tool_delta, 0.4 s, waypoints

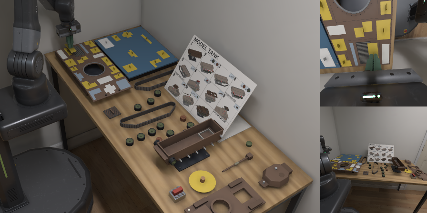R -383 1193 1714, 1 100 0, -83 1 -55, 1. Base. Camera 2102, 4 68 73, 100 -5 0

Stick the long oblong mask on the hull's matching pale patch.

R486544512499500500499 B500500500
